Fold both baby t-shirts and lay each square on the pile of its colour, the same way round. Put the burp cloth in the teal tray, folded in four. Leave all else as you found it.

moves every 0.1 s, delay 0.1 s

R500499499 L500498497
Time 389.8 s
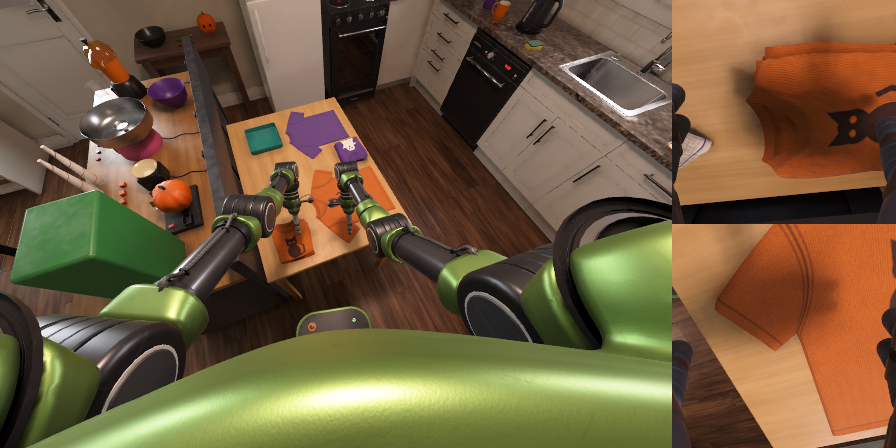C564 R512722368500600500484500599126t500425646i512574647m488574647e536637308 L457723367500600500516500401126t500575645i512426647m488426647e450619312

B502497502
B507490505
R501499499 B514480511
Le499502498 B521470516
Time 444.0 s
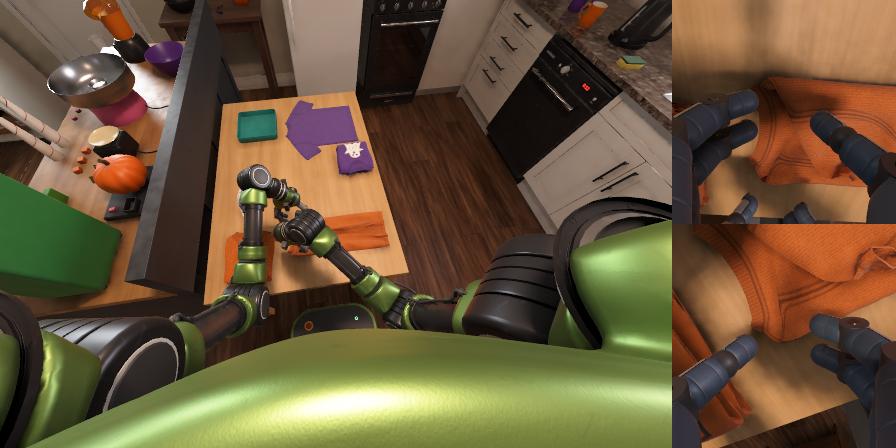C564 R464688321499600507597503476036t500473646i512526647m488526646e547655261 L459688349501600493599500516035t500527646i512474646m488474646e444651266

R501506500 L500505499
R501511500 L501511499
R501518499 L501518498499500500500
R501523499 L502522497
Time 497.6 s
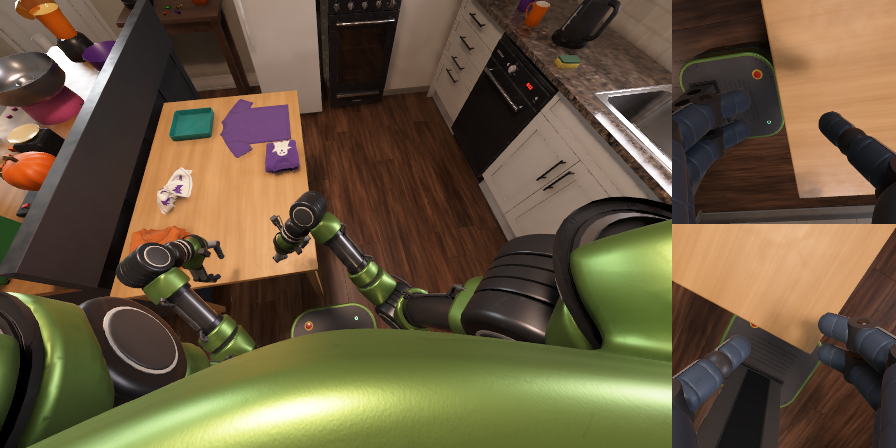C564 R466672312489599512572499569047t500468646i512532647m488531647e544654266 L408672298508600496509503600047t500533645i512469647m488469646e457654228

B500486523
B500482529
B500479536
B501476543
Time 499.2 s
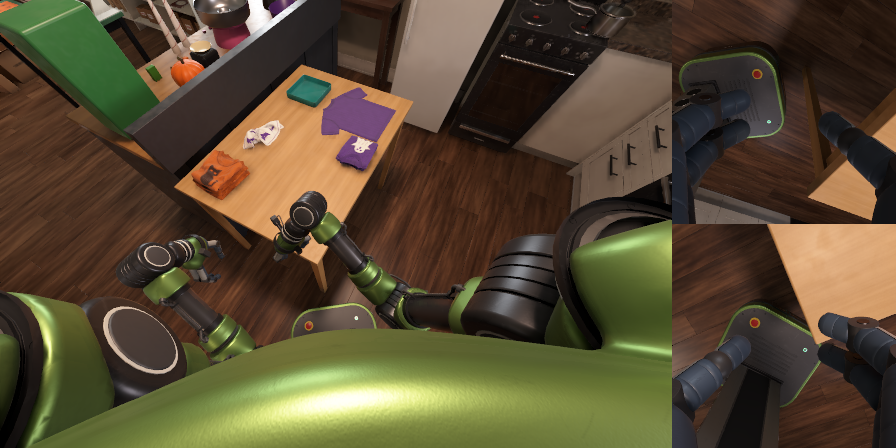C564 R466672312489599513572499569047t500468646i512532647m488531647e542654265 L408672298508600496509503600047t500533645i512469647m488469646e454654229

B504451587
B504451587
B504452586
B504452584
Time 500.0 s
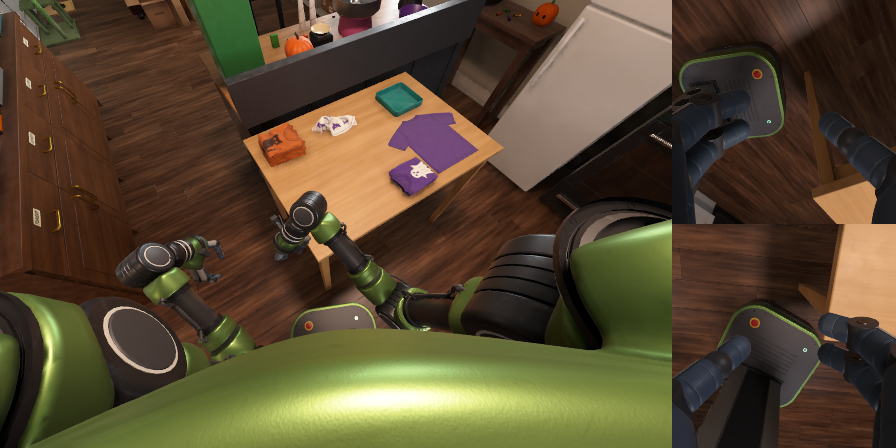C564 R466672312489599512572499569047t500468646i512532647m488531647e543654266 L408672298508600496509503600047t500533645i512469647m488469646e456654228

B503461569
B502463565
B502466560
B501469555
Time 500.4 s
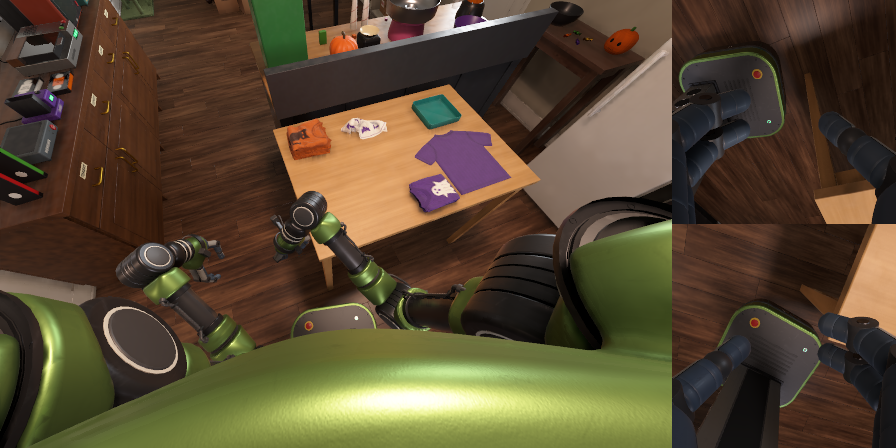C564 R466672312489599512572499569047t500468646i512532647m488531647e542654265 L408672298508600496509503600047t500533645i512469647m488469646e454654229

B501472549
B501475543
B501479537
B500483531
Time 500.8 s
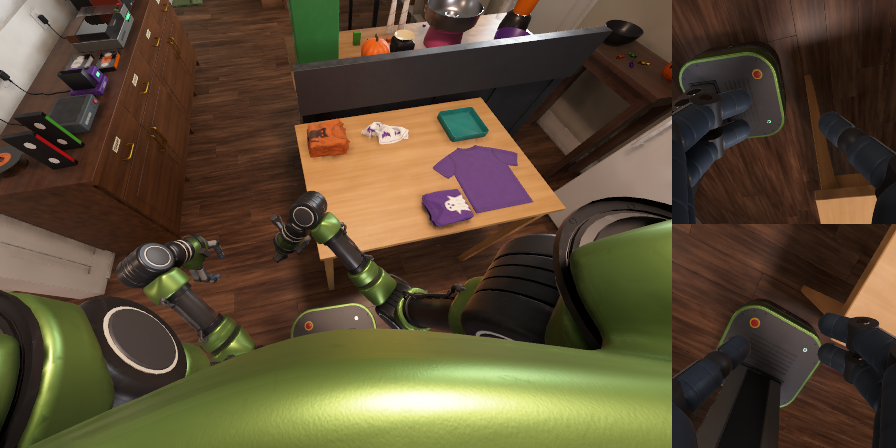C564 R466672312489599512572499569047t500468646i512532647m488531647e543654266 L408672298508600496509503600047t500533645i512469647m488469646e456654228

B500487524
B500490517
B500494510
hold
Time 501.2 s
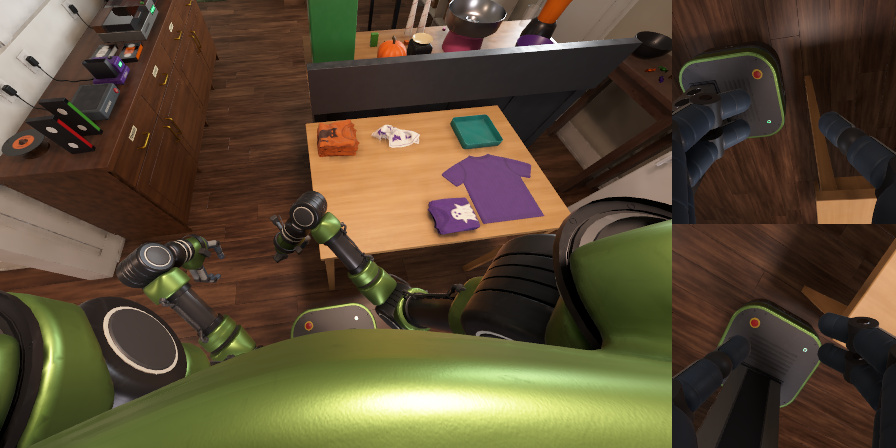C564 R466672312489599512572499569047t500468646i512532647m488531647e543654266 L408672298508600496509503600047t500533645i512469647m488469646e456654228

B501496500
B501491499
B502484500
B502478500
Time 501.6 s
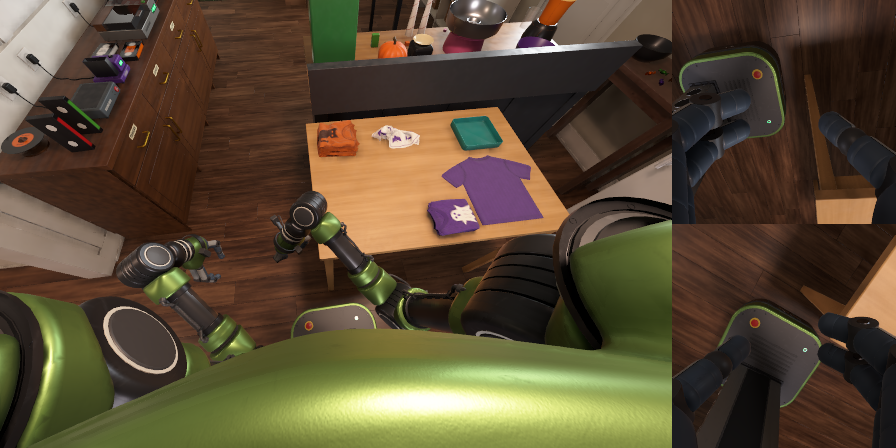C564 R467672312490599512572499569047t500468646i512532647m488531647e544654266 L409672298508600496509503600047t500533645i512469647m488469646e457654228

B503472500
B504467500
B504462500
B505457500
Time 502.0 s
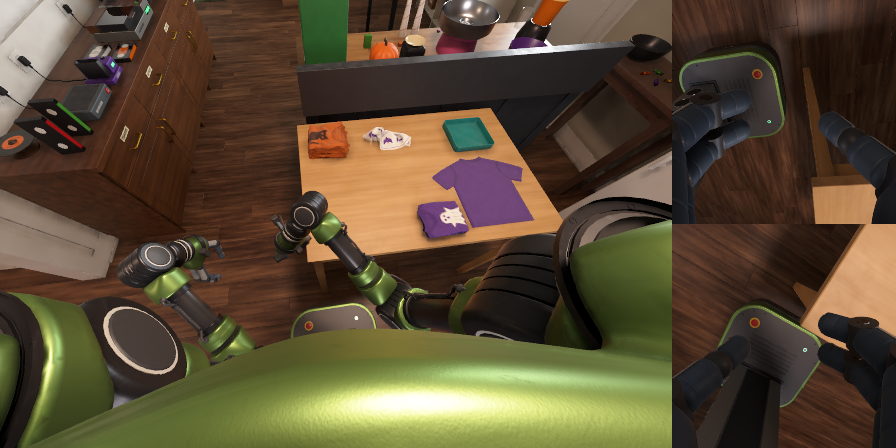C564 R466672312489599512572499569047t500468646i512532647m488531647e544654266 L408672298508600496509503600047t500533645i512469647m488469646e457654228

L501499499 B505452500
B506447500
B506443499
B506439499
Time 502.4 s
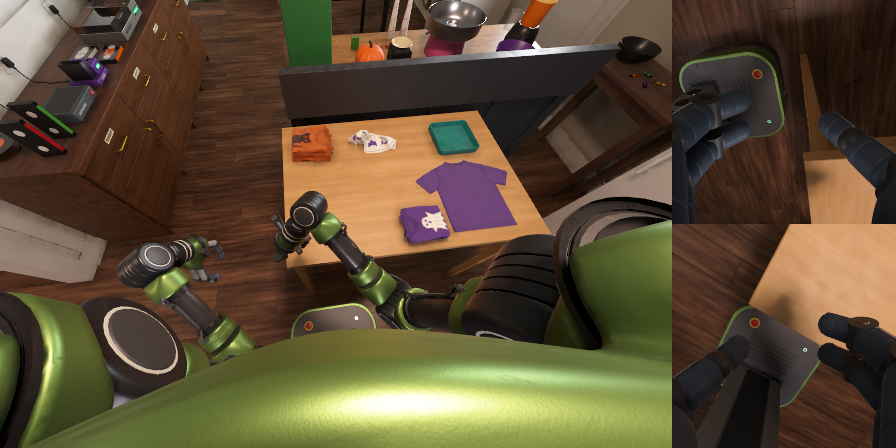C564 R466672312489599512572499569047t500468646i512532647m488531647e544654266 L409672298508600496509503600047t500533645i512469647m488469646e457654228

B507436500
B507433500
B508431500
B508429499
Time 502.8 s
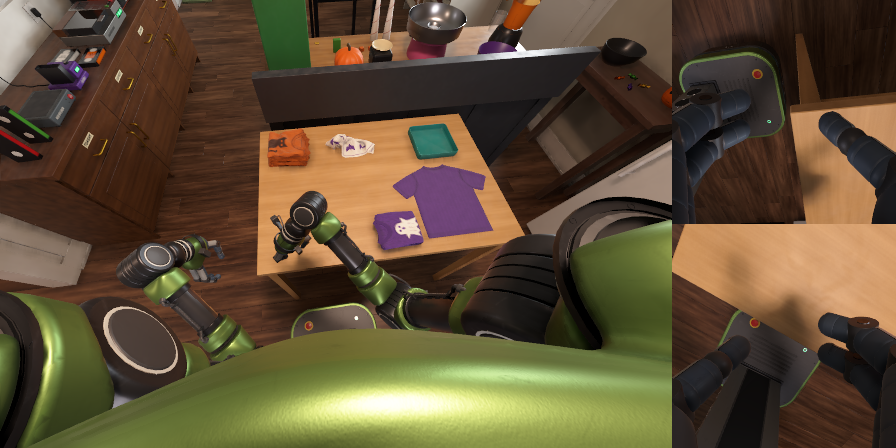C564 R466672312489599512572499569047t500468646i512532647m488531647e540654265 L408672297508600496509503600047t500533645i512469647m488469646e453654227

B508427500
B507425500
B508425500
B508425499
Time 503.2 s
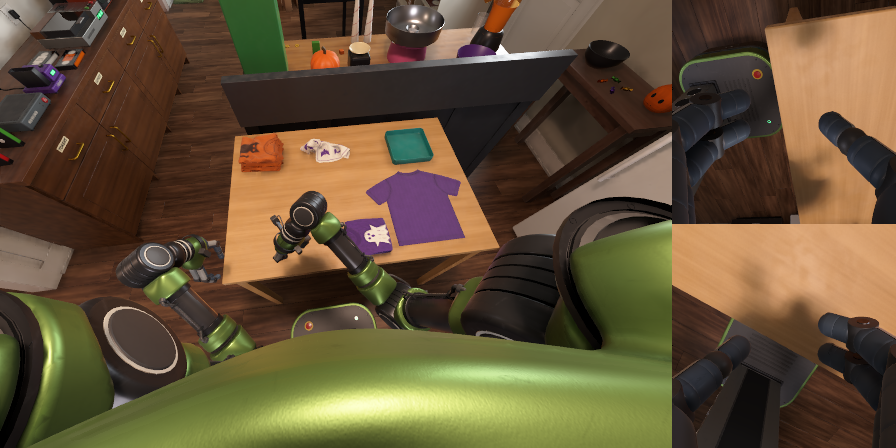C564 R466672312489599512572499569047t500468646i512532647m488531647e543654266 L408672297508600496509503600047t500533645i512469647m488469646e457654228

B508426499
B508426500
B508428500
B508429500
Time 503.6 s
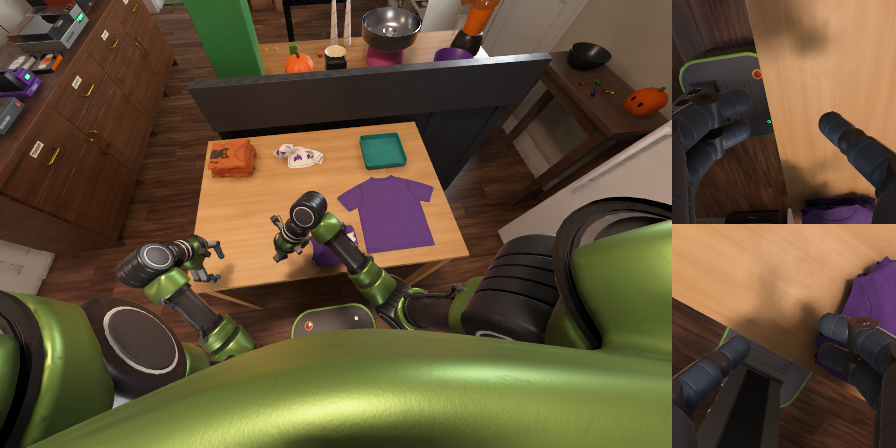C564 R466672312489599512572499569047t500468646i512532647m488531647e539654265 L408672297508600496509504600047t500533645i512469647m488469646e453654227

B507432499
B507434500
B507438500
B506441500
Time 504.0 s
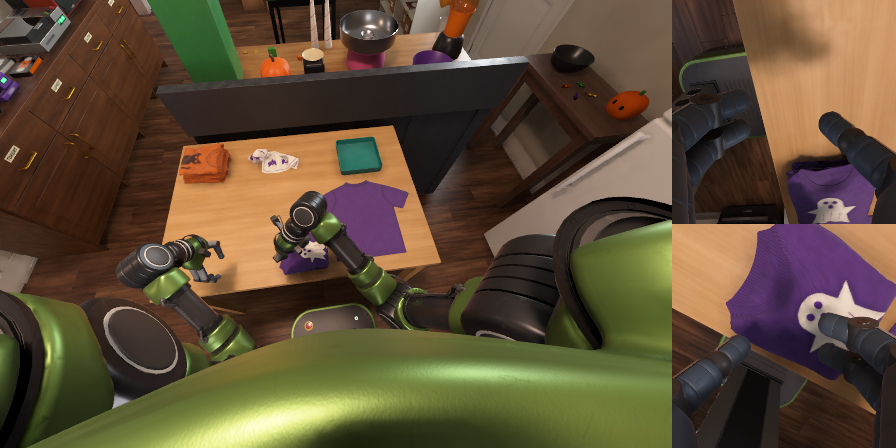C564 R466672312489599512572499569047t500468646i512532647m488531647e543654266 L408671297508600496509504600047t500533645i512469647m488469646e456654228

B506445499
B505449500
B505454500
B504459500
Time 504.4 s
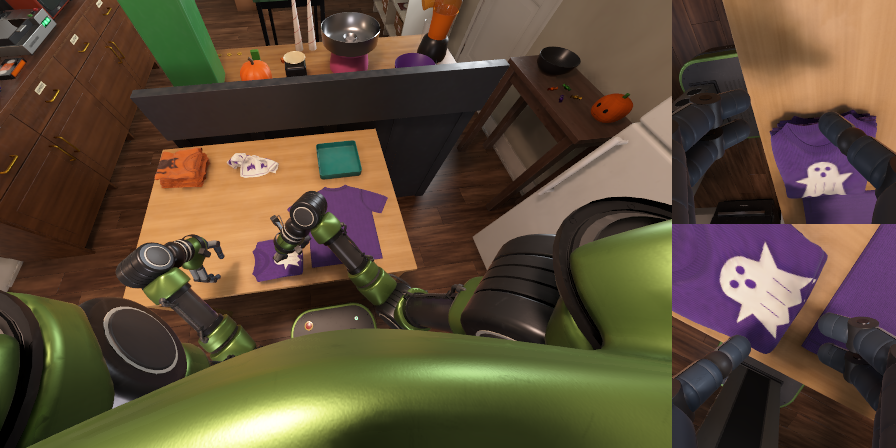C564 R466672311489599512572499569047t500468646i512532647m488531647e543654266 L408671297508600496509504600047t500533645i512469647m488469646e456654227

B504464499
B503470500
B503476500
B502481500
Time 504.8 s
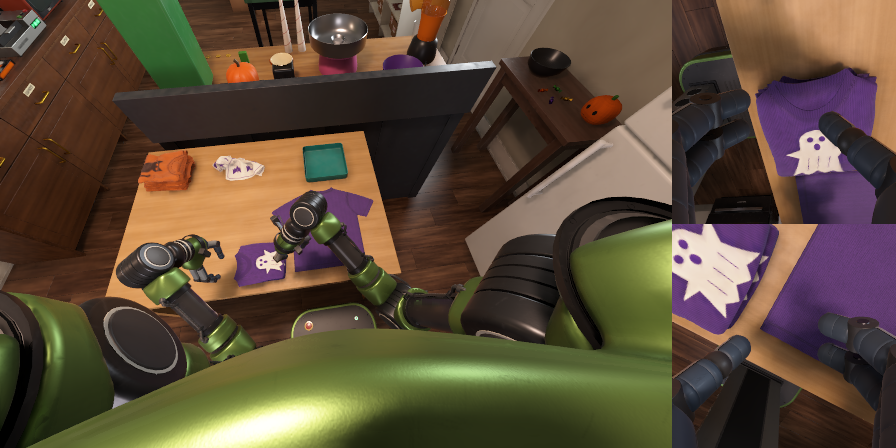C564 R466672311489599512572499569047t500468646i512532647m488531647e541654265 L408671297508600496509504600047t500533645i512469647m488469646e454654227

B502487500
B501493500
hold
hold
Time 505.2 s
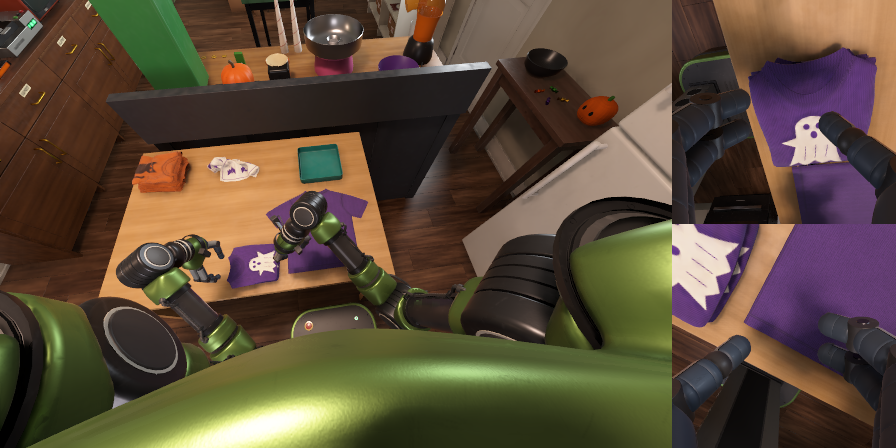C564 R466672311489599512572499569047t500468646i512532647m488531647e543654266 L408671297508600496509504600047t500533645i512469647m488469646e456654227

hold
hold
hold
hold
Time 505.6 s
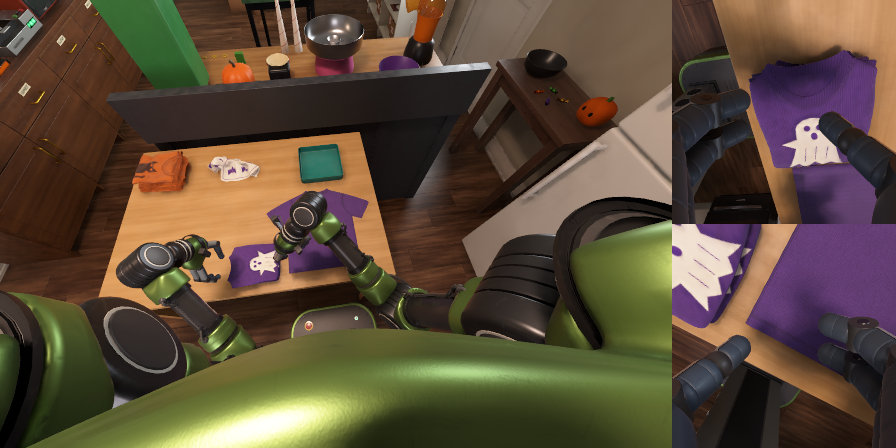C564 R466672312489599512572499569047t500468646i512532647m488531647e543654266 L408672298508600496509503600047t500533645i512469647m488469646e457654228

R501501498499503500500t500501500i500499500m500499500 L504499509501503501500t500498500i500502500m500501500
R499504497498506500500m500499500 L507500519502507502500t500494499i500505499m500504499
R498507496497510499500t500505499i500496499m500497499 L511501532502512503500t500498500i500502500m500501500
R498510496496513499500t500504500i500496500m500497500 L514502541503516503500t500492499i500506499m500507499
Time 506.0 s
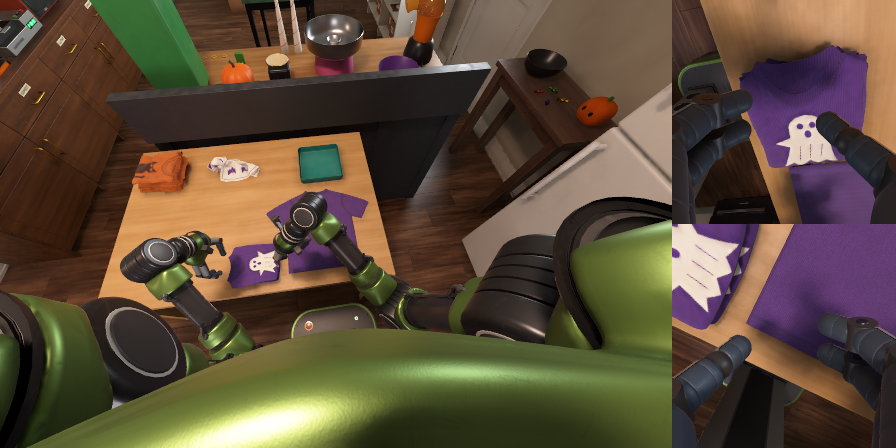C564 R466673311490599511575500566045t500468646i512531647m488531647e543654266 L409672302506600496514503599042t500530645i512471646m488471646e455654228

R498511496496515499500t500505499i500496499m500496499 L517503547503518503500t500499501i500501501m500502501
R498512496496515499500t500510497i500492498m500492498 L519504549503519503500t500496500i500504500m500504500
R498512495496514499500t500502500i500499500m500499500 L520505548503519503500t500500501i500501501m500501501
R498512495496514499500t500506499i500495500m500496500 L521506547503519502500t500495499i500504499m500503499
